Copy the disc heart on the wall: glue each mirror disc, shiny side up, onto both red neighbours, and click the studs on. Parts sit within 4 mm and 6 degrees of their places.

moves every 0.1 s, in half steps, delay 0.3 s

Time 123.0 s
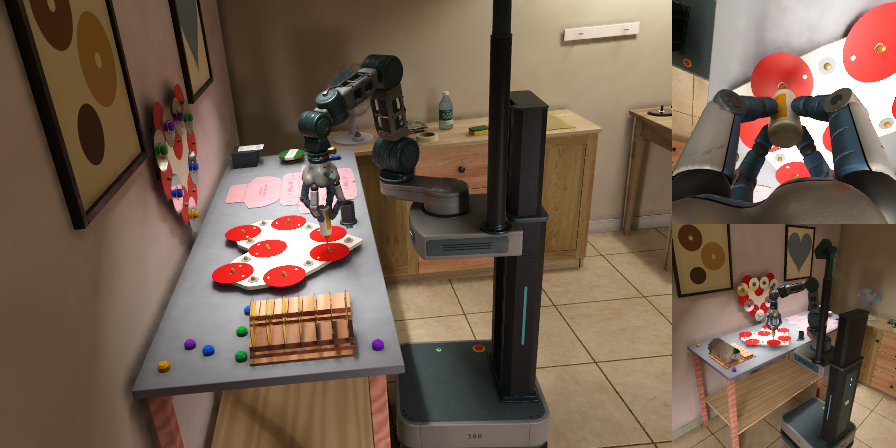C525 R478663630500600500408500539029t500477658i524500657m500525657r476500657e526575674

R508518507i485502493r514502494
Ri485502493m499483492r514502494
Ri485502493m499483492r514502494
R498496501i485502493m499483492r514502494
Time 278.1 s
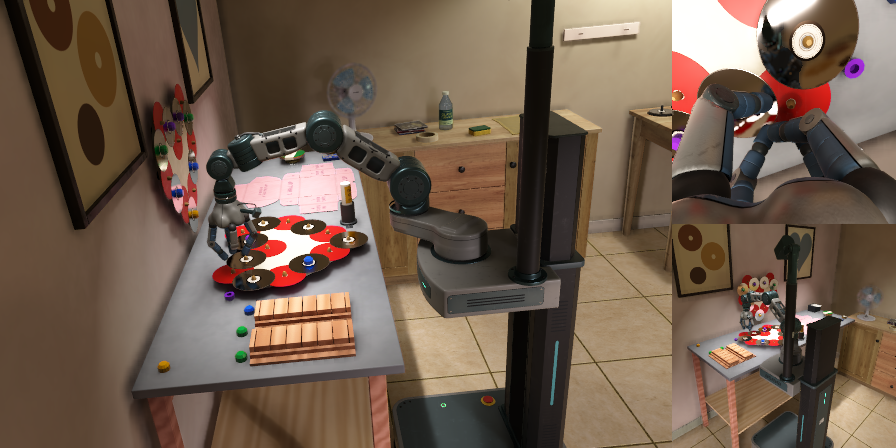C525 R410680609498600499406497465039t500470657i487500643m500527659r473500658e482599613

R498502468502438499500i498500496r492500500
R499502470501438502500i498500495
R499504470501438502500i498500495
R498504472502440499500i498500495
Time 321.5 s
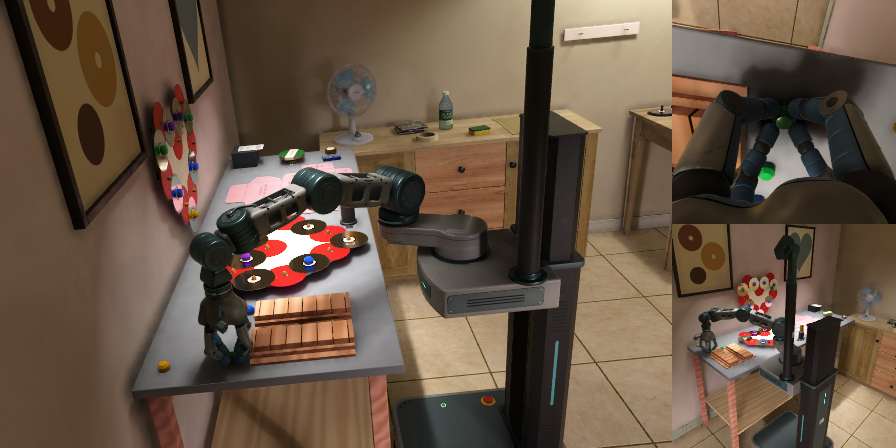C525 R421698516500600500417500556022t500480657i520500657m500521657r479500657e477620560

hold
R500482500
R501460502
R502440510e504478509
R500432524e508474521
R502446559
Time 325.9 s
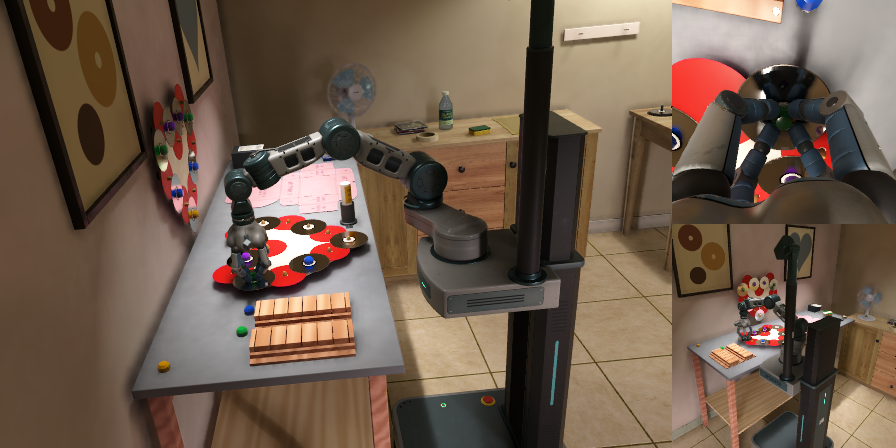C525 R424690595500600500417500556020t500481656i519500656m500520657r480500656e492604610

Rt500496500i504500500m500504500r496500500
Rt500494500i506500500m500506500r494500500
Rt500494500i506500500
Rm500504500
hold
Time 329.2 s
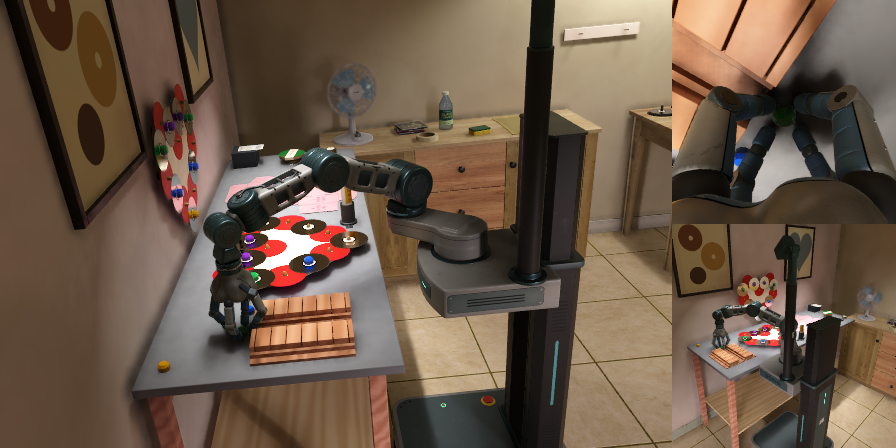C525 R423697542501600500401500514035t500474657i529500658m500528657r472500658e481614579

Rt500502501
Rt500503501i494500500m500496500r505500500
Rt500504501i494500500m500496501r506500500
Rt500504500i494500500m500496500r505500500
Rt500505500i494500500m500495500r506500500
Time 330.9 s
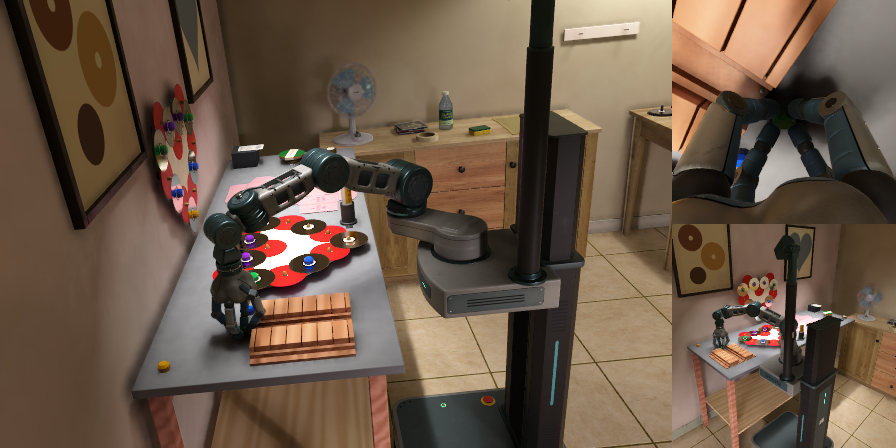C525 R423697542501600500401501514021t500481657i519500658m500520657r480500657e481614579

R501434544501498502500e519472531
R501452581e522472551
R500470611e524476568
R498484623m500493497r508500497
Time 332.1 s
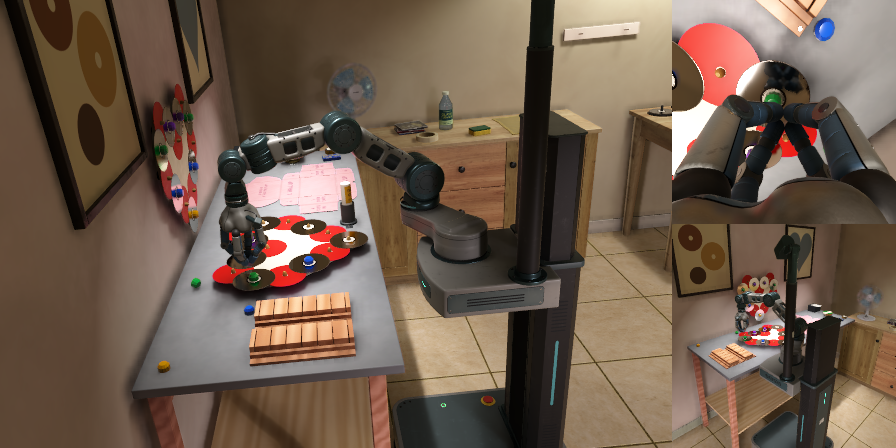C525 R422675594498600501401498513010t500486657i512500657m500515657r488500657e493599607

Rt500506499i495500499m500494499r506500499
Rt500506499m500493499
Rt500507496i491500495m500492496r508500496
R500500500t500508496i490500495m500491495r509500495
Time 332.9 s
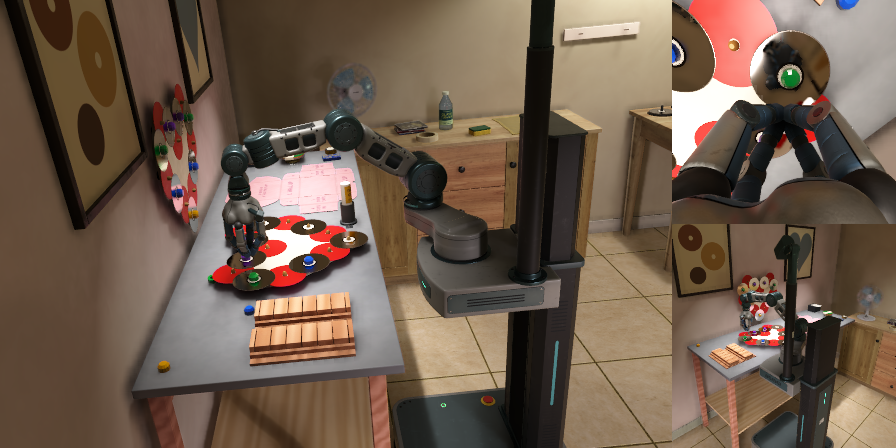C525 R422675602498600501401497514004t500489659i510500659m500512659r490500659e494599613

R481502502498524501500t500494498i506500498m500505498r494500498
R467506505498540501500t500483499i519500499m500516499r482500499
R455508508498554501500i522500499m500519499r479500499
R451510510497562504500t500485500i517500500
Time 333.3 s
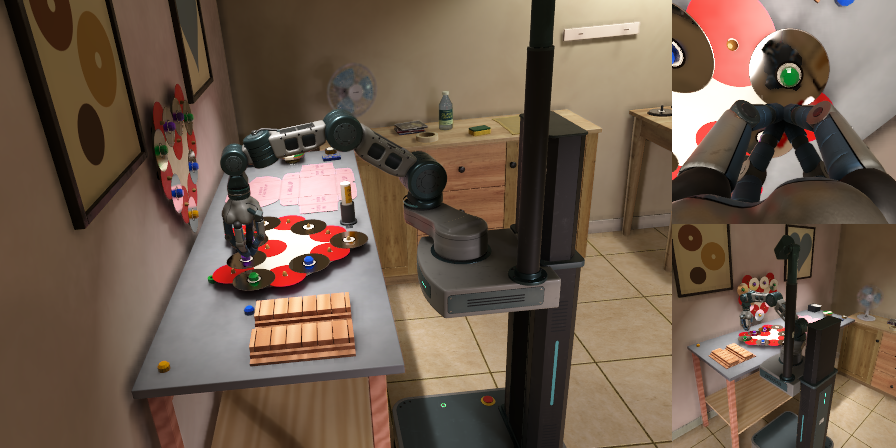C525 R421675602498600501402497519005t500488659i510500659m500512659r490500659e494600612

R451512510497562504500
R451514510497562504500i503500500e458536496
R451518510499564503500t500499500i500500499m500501500r499500500
R453522509496564502500t500501500i499500500
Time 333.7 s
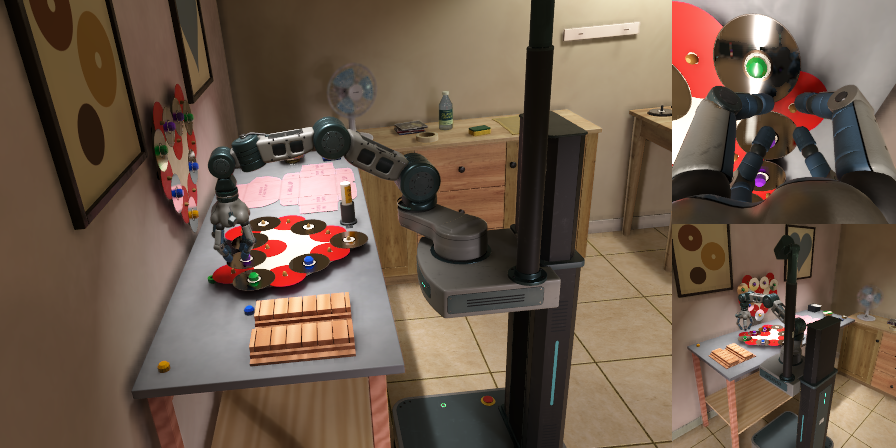C525 R412677604497600501417497556041t500470658i531500658m500530657r470500658e486604612

R455522508496562502500
R456524510497562504500
R457526507497562504500
R461524507497556504500
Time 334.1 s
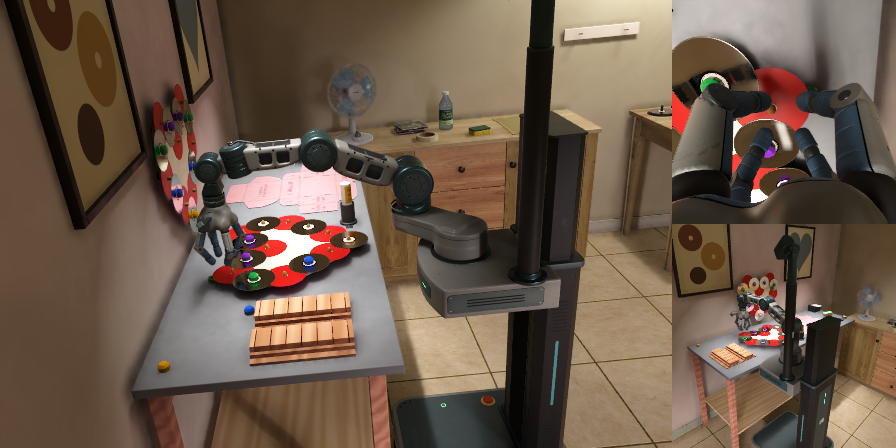C525 R402681606497600500452498587045t500468658i532500657m500532657r468500658e477611611

R468522507498546501500
R479514503498530501500
R491506500501514502500
hold
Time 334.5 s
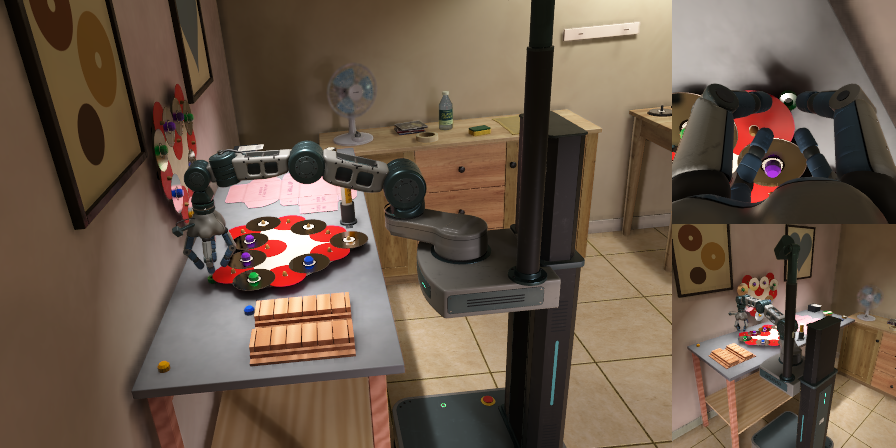C525 R394685608495600500488500599044t500469658i531500658m500532657r468500658e469618609

hold
hold
Rt500496500i494500501m500503500r495500500
Ri486500495
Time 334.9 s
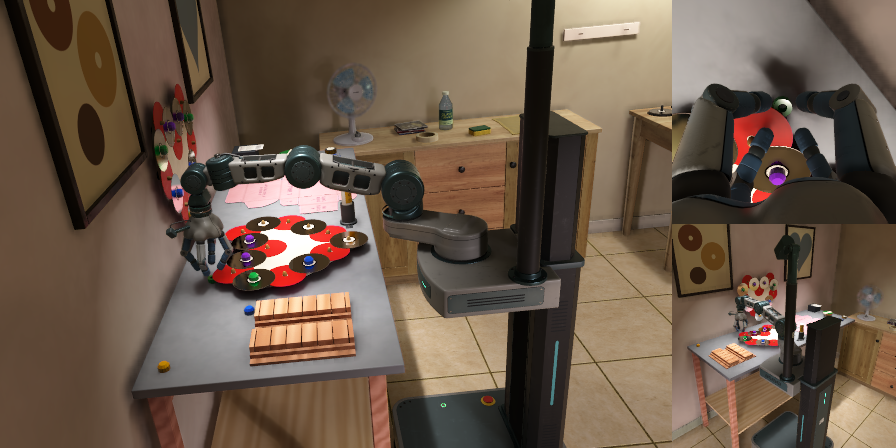C525 R391687608495600500503500600044t500469658i531500658m500532657r468500658e467620607

Rt500497500i486500495
Ri486500494
Ri487500493
Ri487500493
Ri488500492
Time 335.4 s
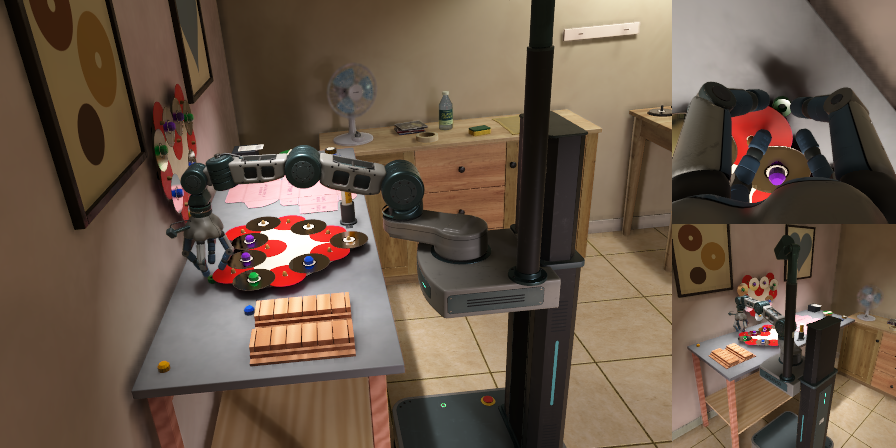C525 R391687608495600501502500600050t500465658i520500655m500534657r464500658e467620607

Ri488500492
Ri489500491
Ri489500491
Ri490500490
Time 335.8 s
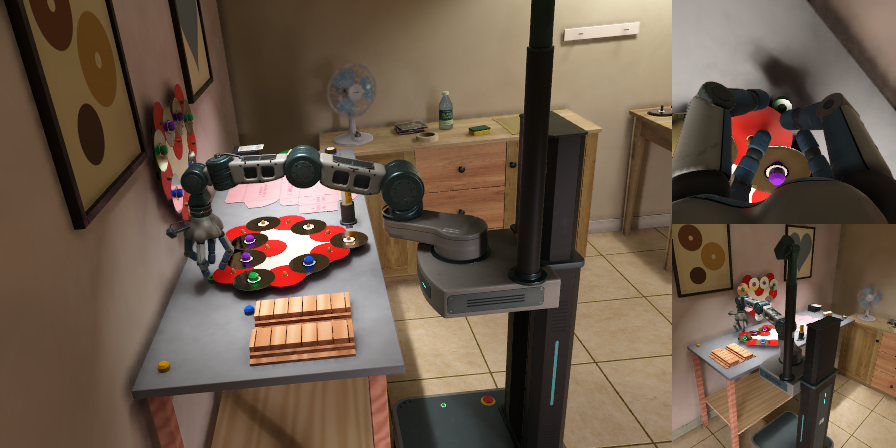C525 R391687608495600501502500600051t500465658i506500647m500535657r463500658e467620607

Ri490500490
Ri491500490r507500501
Ri491500489r506500501
Ri492500489r514500495
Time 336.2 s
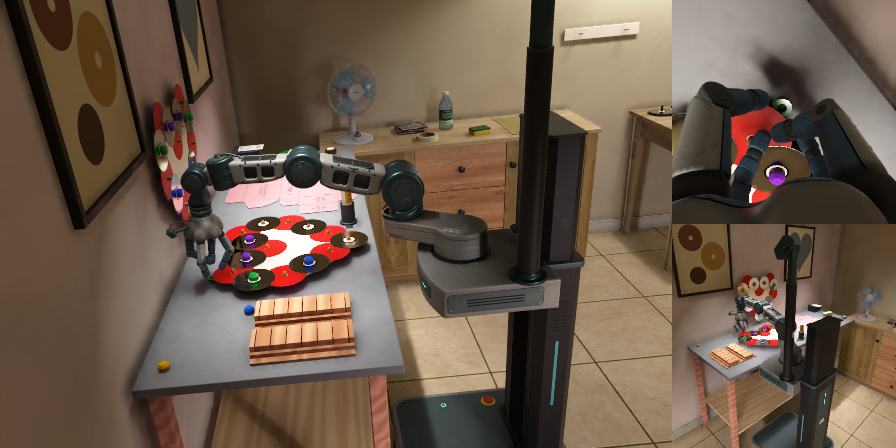C525 R391687608495600501502500600051t500465658i492500637m500535657r463500658e467620607

Ri492500489r514500495
Ri494500489r514500494
Ri496500491r513500494
Ri498500493r513500493
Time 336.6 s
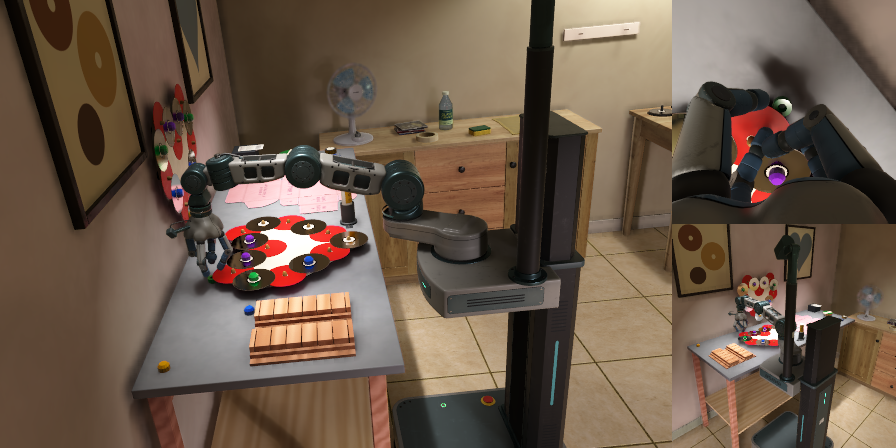C525 R391687608495600501502500600051t500465658i482500624m500535657r471500658e467620607

Ri499500494r513500493
Ri500500494r512500492
Ri500500495r512500492
Ri500500494r511500492
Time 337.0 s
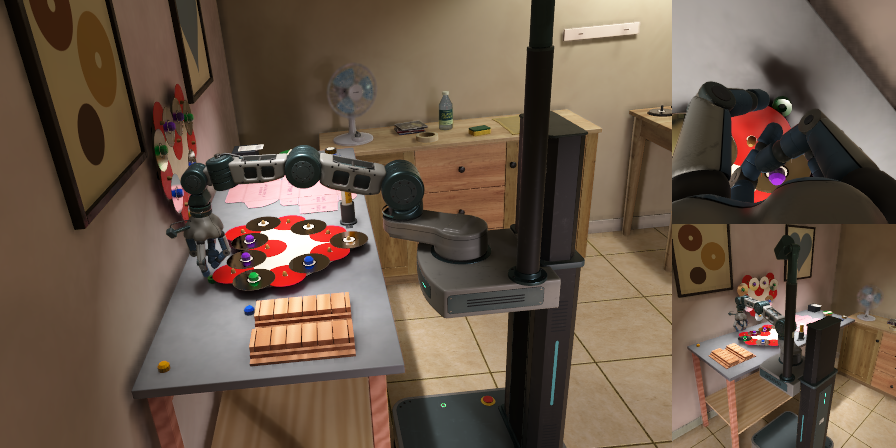C525 R391687608495600501502500600051t500465658i476500613m500535657r486500651e467620607

Ri500500495r510500494
Ri500500495r509500494
Ri501500496r509500494
Rr508500494
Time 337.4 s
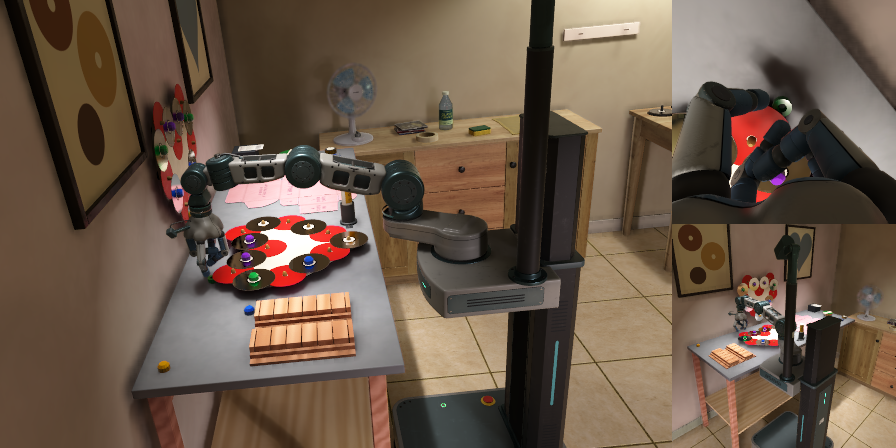C525 R391687608495600501502500600051t500465658i476500605m500535657r497500644e467620607

Rr508500494
Rr507500495
hold
hold
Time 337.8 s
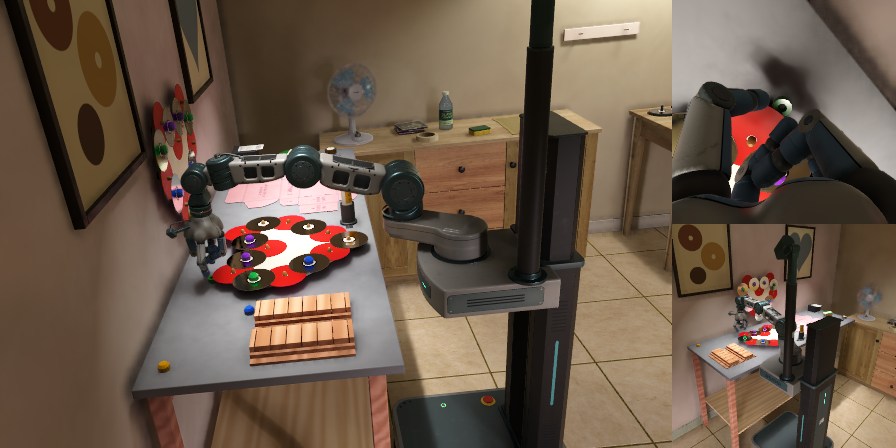C525 R391687608495600501502500600051t500465658i476500599m500535657r508500636e467620607

R496512502498498496500
R492524502498496492500
R494530501
R499528498501498497500
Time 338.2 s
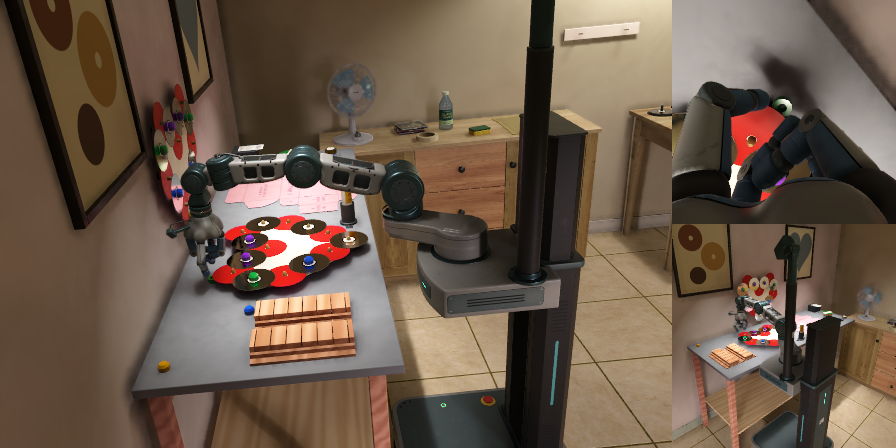C525 R391687608495600501502500600051t500465658i477500598m500535657r513500633e467620607

R504524503
R503526501e500516504
R504522498
R505514502
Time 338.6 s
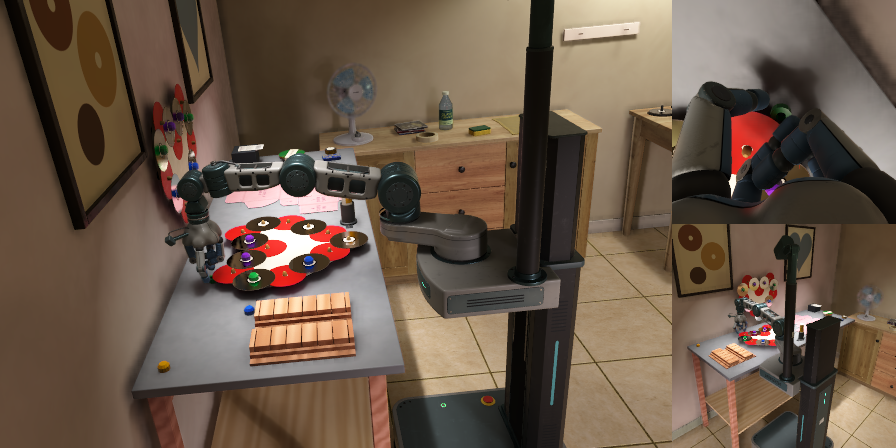C525 R390692608499600500500500600051t500465658i477500598m500535657r513500633e463625606

R505506502
hold
hold
hold
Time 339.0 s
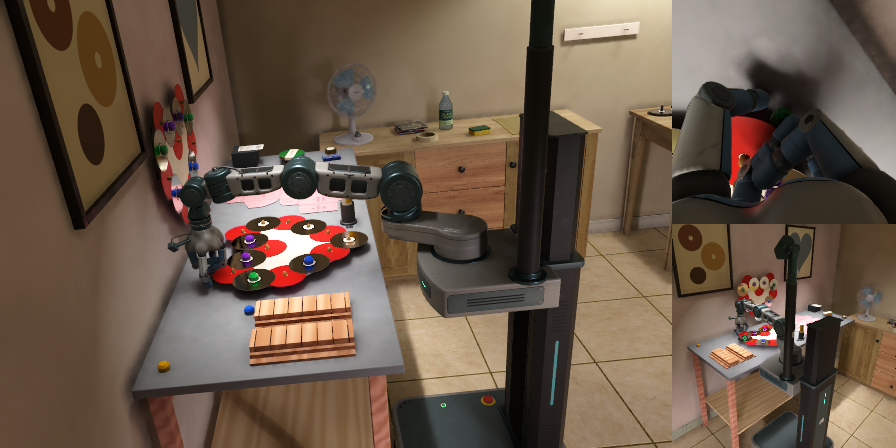C525 R391697608499600500500500600051t500465658i477500598m500535657r513500633e464627607

R500500500t500505502m500497501
hold
Rt500506501m500497501
Rt500509499m500496501
Rt500510498
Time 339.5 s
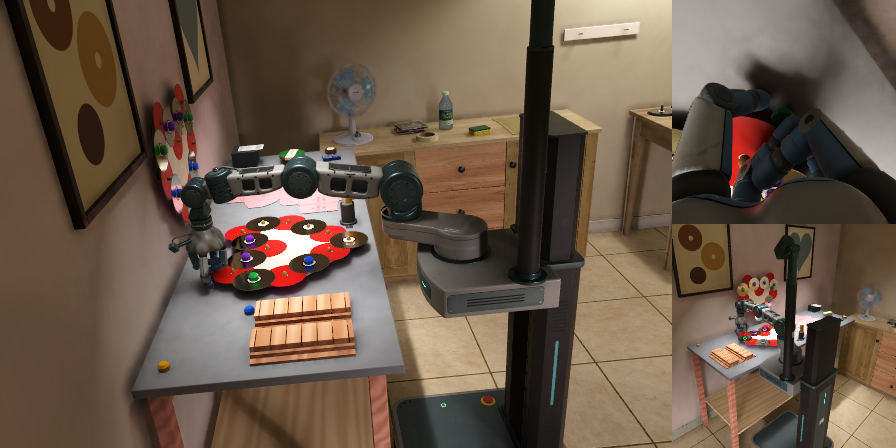C525 R392698608499600500500500600049t500466658i477500598m500534658r513500633e464627607

Rt500510498m500496501
Rt500504499m500496501
hold
Rt500499500m500496500
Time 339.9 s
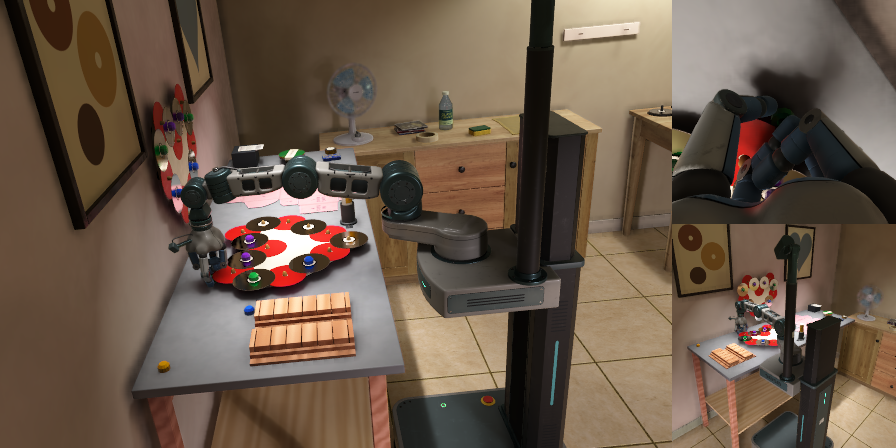C525 R392698608499600500500500600033t500478658i477500598m500529659r513500633e464627607

Rm500496500
hold
Rm500496500
hold
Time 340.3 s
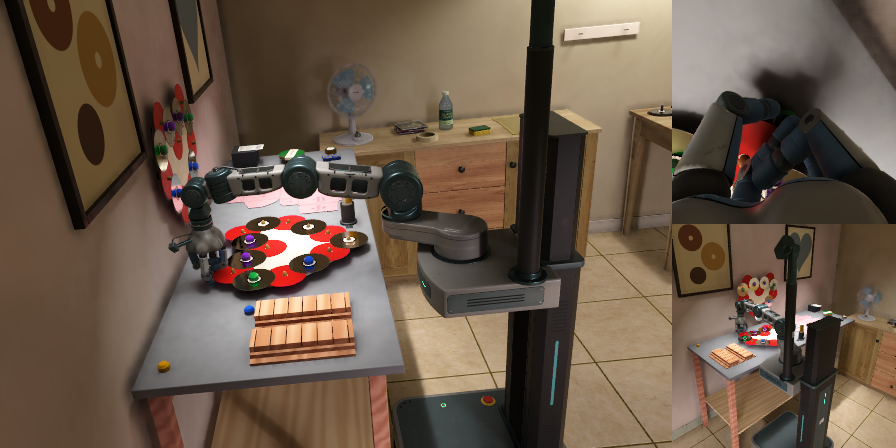C525 R392698608499600500500500600026t500480658i477500598m500526660r513500633e464627607

R493500499m500496500
R488500499
R486500498t500501499m500496500
R487498500t500502499
R487494500m500496500
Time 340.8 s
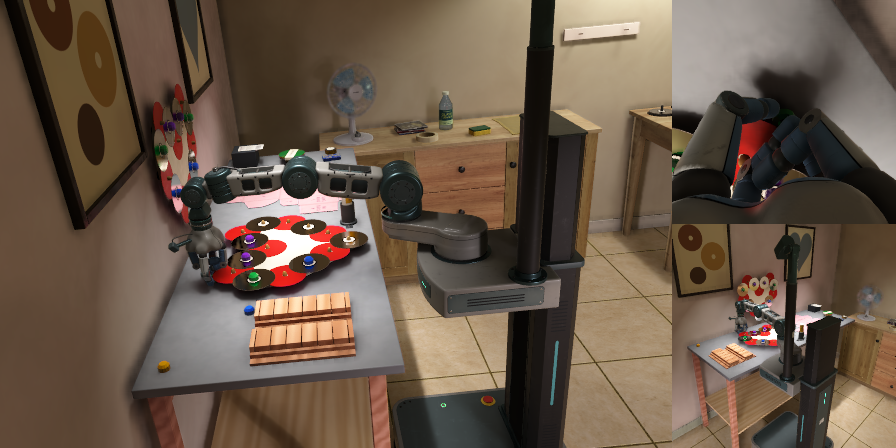C525 R391697608499600500500500600025t500479658i477500598m500523660r513500633e464627606

R491490500t500503499
R496482500t500504499m500495499
R500480500
hold
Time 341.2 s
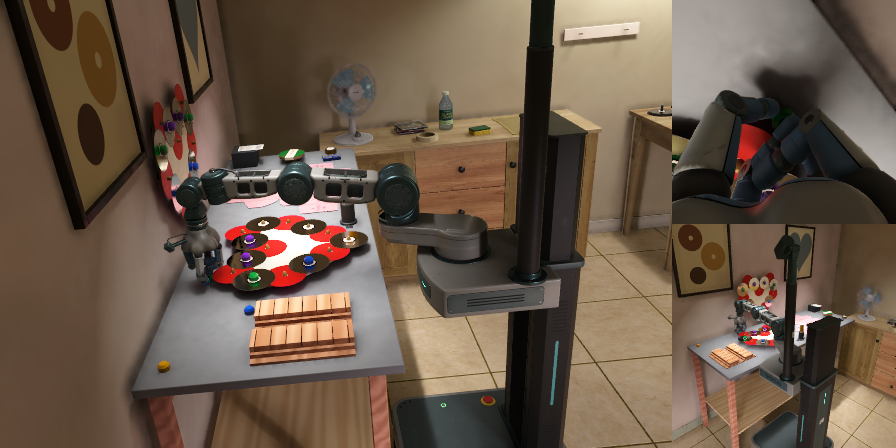C525 R388697608499600500500500600024t500479657i477500598m500522661r513500633e461631604

R500496500
Rt500502499
hold
R500496500
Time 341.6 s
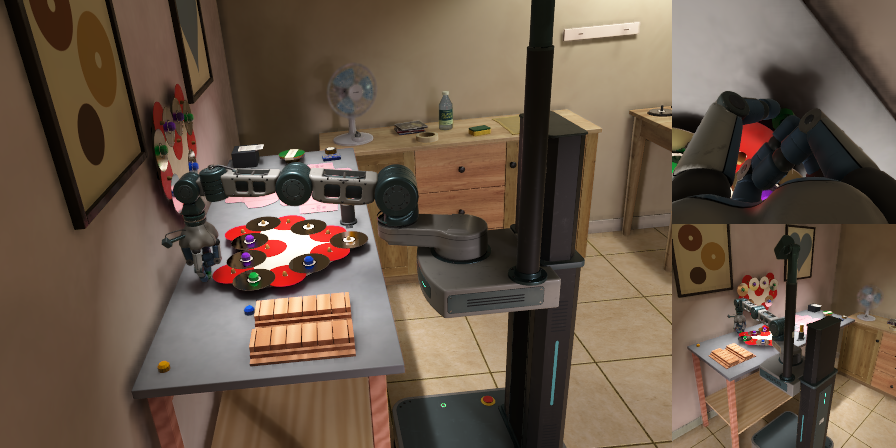C525 R388694608499600500500500600023t500481657i477500598m500522662r513500633e461630603

R500482500
R500466500
R504452498
R508450494499498498500e505464491
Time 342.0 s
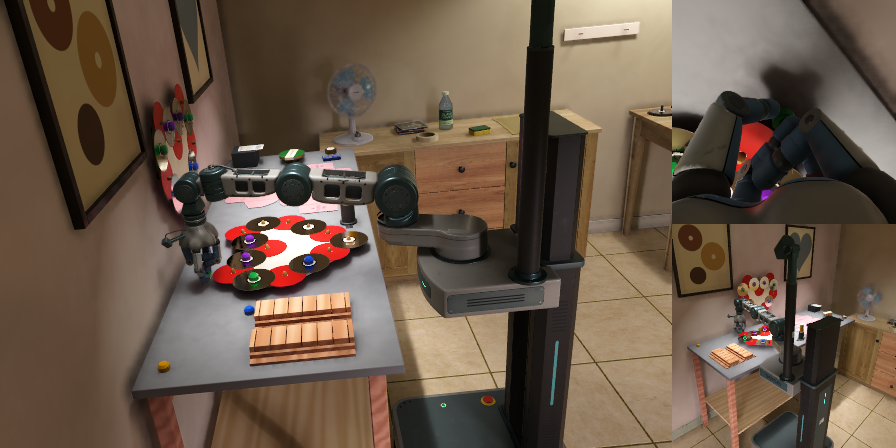C525 R388693608499600500500500600023t500480657i477500598m500522662r513500633e460630602

R518464487499492498500e521424492
R530482479500486500500e532402493
R539488475500482500500
R549490468500478500500
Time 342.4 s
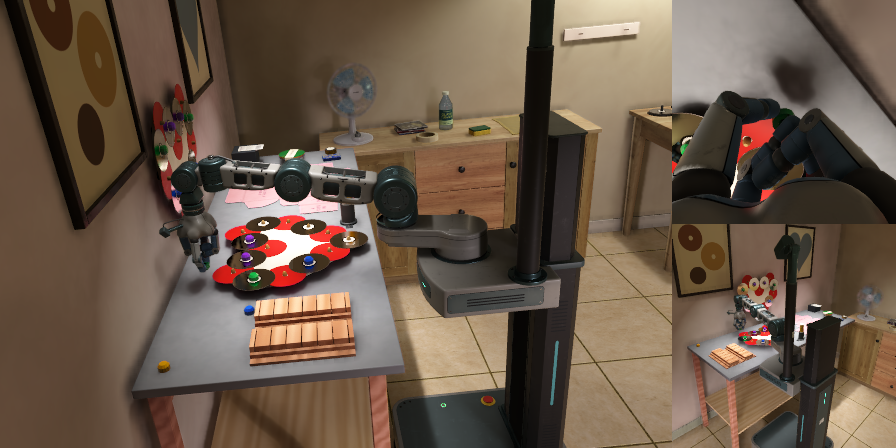C525 R388685608499600500500500600023t500480657i477500598m500522662r513500633e461626601

R562496457500472500500
R573500452499468498500
R576500451499468498500
R574500451499468498500
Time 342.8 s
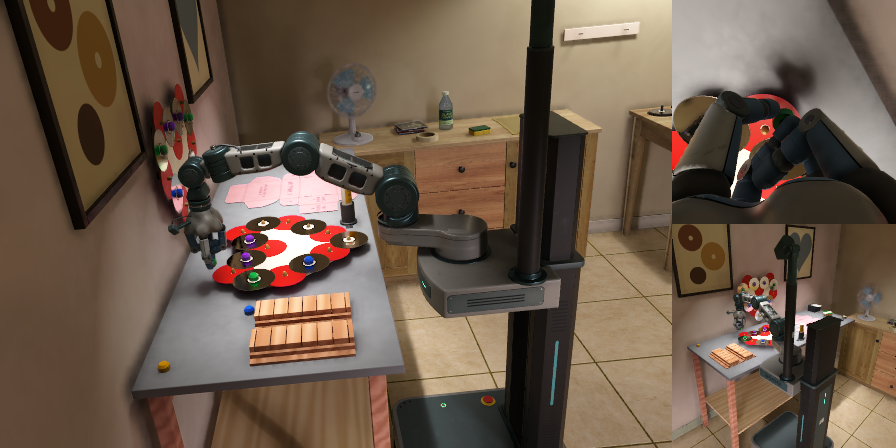C525 R394682603499600500489500599023t500480657i477500598m500522662r513500633e468607600

R573500450499466498500
R573500450499466498500
R573500450499468498500
R573498450499468498500
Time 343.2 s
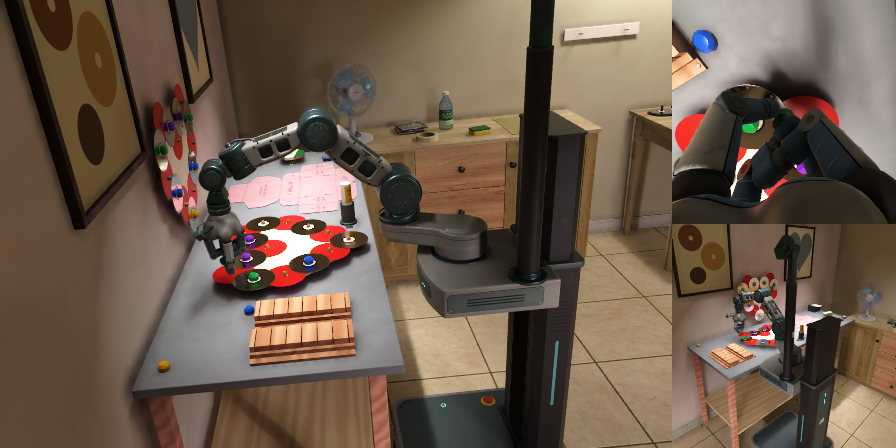C525 R409681593498600500466500594023t500480657i477500598m500522662r513500633e480593598

R572498450501468497500
R572498450501468497500
R572500450499466498500
R572500450500466500500
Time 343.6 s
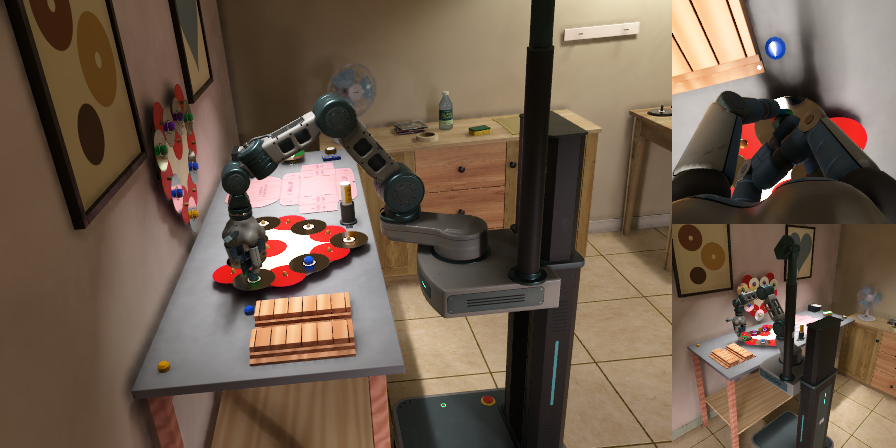C525 R427681581499600499442500581023t500480657i477500598m500522662r513500633e491585595

R573498452500468500500
R567500455499470498500
R556504460499472498500
R540512472499480498500
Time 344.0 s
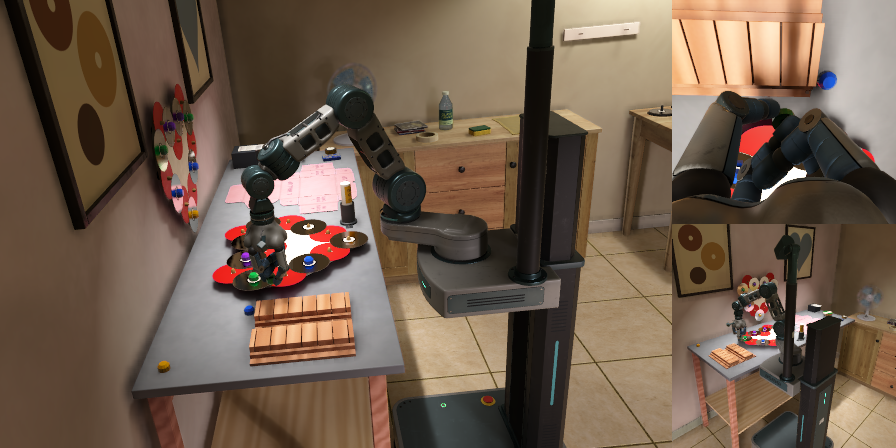C525 R440681572499600499426500567023t500480657i477500598m500522662r513500633e501579593

R523516483499490498500
R512520492
R505522496
R502524499
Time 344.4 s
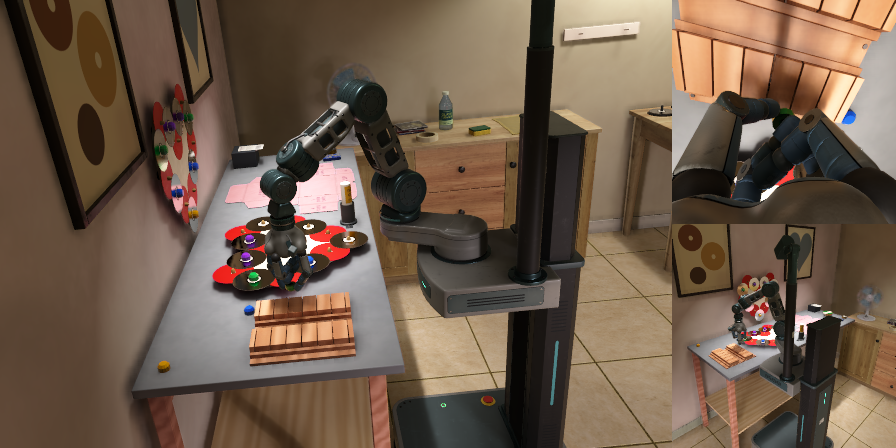C525 R454682562499600499413500548023t500480657i477500598m500522662r513500633e508577592

R500522500
R500516500
R500506500
R500502500t500499500
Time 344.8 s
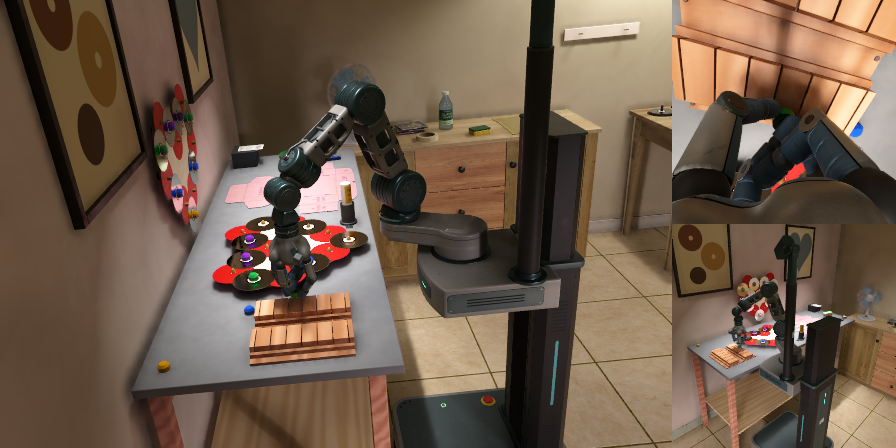C525 R456686561500600499412500547023t500480657i477500598m500522662r513500633e506578590

hold
hold
Rt500502499
Rt500498499m500503500
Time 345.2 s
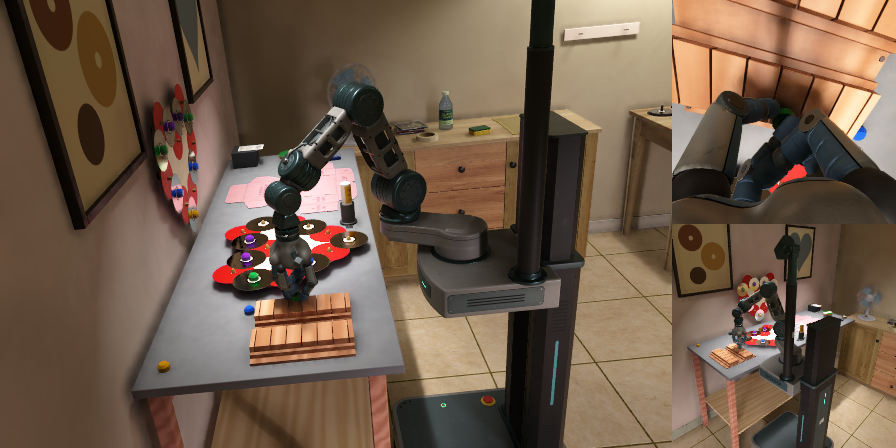C525 R456688561500600499412500547023t500480658i477500598m500522662r513500633e505578589

Rt500495499m500504500
Rt500495499
Rt500495499m500504500
Rt500492500m500504500
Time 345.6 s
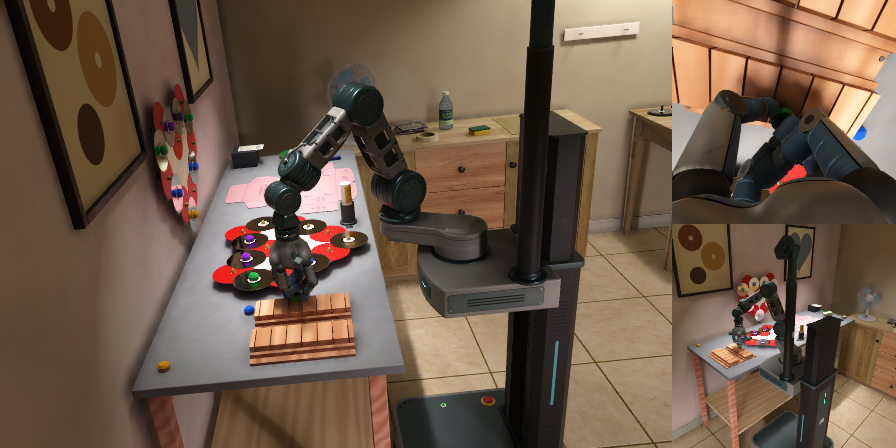C525 R456689561500600499412500547024t500478658i477500598m500521662r513500633e505578589

Rt500492501m500505500
Rm500506501
Rt500498501m500509502
Rm500509502
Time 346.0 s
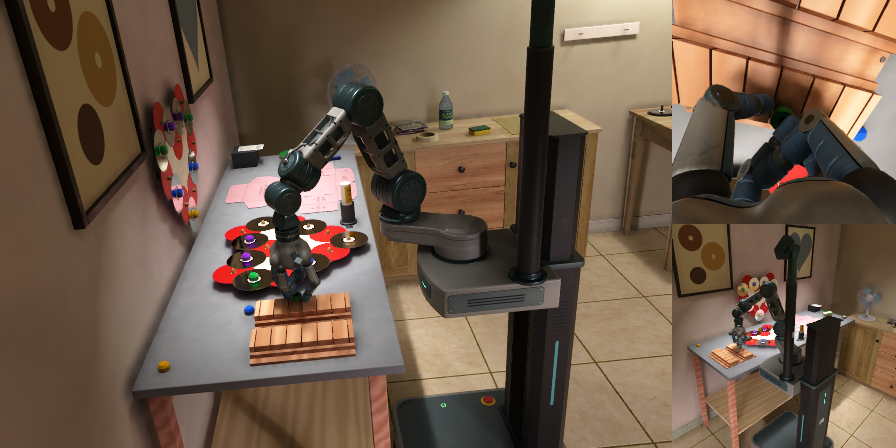C525 R456689561500600499412500547034t500471656i477500598m500524661r513500633e505578589

Rm500508502
hold
Rm500502501
Rm500499501
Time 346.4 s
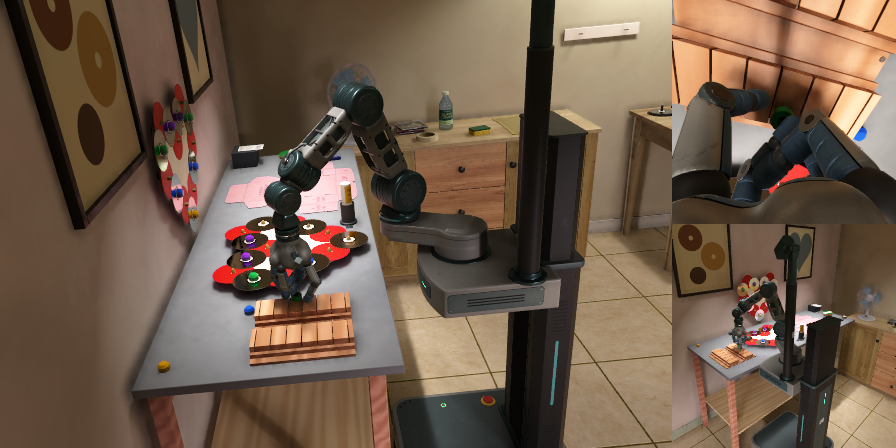C525 R456689561500600499412500547045t500465658i477500598m500529661r513500633e505578589

Rm500497500
R503500501496500502500m500496500
R507496501489500505500
R508494503480500509500
R505496506472500516500t500501500m500504500
R503500507467500518500m500504500
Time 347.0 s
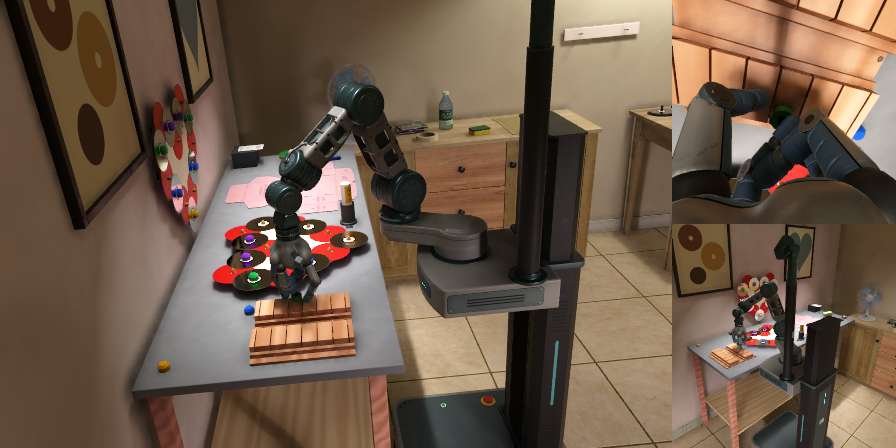C525 R456688561499600497412500547044t500465658i477500598m500528662r513500633e505578590

R503500507465500519500t500501500
R503502505464498517500t500501500m500504500
R503502505464498517500
R503504507465500519500m500504499
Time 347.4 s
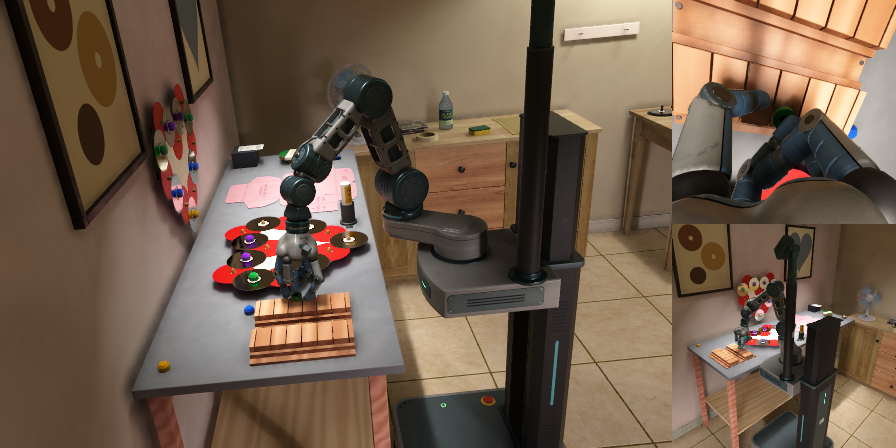C525 R457688561489597480412500547045t500466658i477500598m500530662r513500633e511576599

R503504507463500520500m500504499e495516549
R503504505463500520500e486526553
R503504505464500517500m500504499
R504504505464500517500m500502499
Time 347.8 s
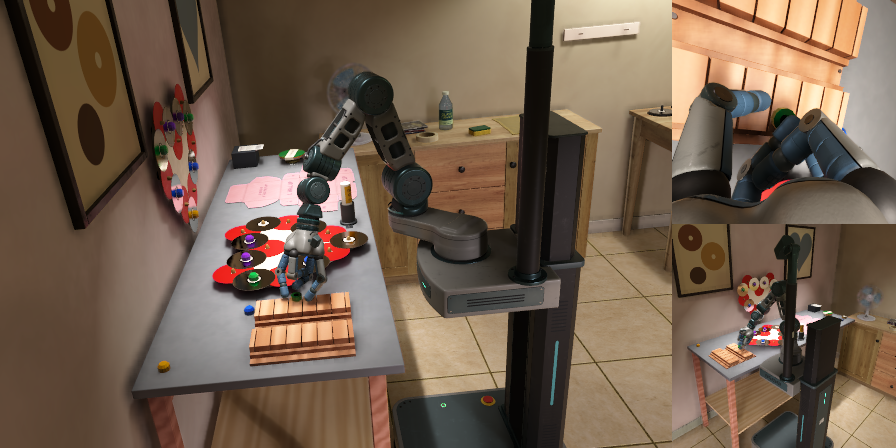C525 R457688562475585453412500547048t500467658i477500598m500534662r513500633e514576608

R502508504465500519500m500500499
R501508506465500519500m500498499
R501508506465500519500m500498499
R502508504465498519500m500498499
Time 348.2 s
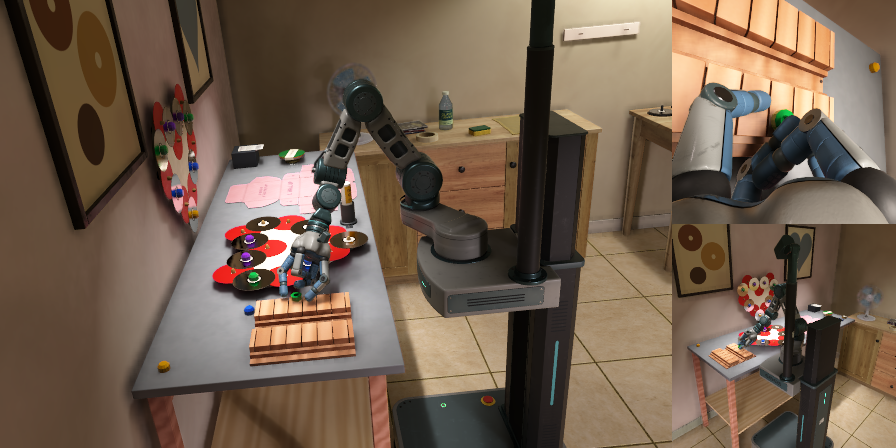C525 R458688562465566434412500547052t500467658i477500598m500538661r513500633e509582618

R502510504465498519500m500498499
R502508504468500517500m500498499
R502506504476500514500m500498499
R503504501486500507500m500498499
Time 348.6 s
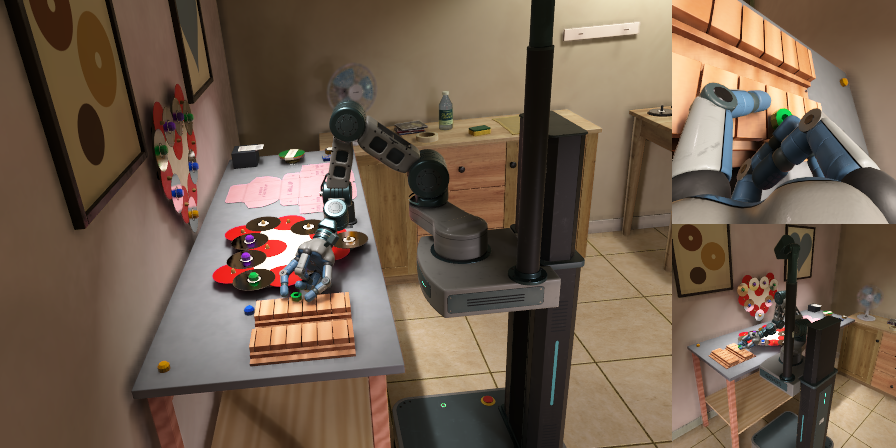C525 R458689562458542420412500547050t500467658i477500598m500536659r513500633e499598629

Rm500498499
R499502498498500501500
hold
R500500500
